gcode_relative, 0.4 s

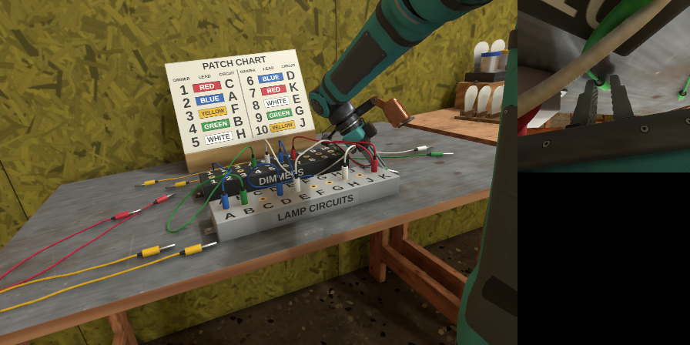R 447 -261 21, -48 -31 -82, 55 -83 0, 18. Camera 4 355 312, 81 -46 -36, -53 -84 -11

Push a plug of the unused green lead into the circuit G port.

G91 G1 X0.2 Y0.7 Z0.6 A-0.1 B0.3 C0.3 S18.1
